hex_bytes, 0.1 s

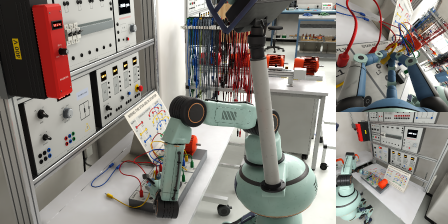R -65 778 1242, -15 14 98, 96 -20 18, 6, tips 0 -22 146, 5 1 147, -6 2 147. Base. Camera 881, -1 36 93, 100 3 0

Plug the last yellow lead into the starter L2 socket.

800800800800800800EB5800800800800800800800800800800800800
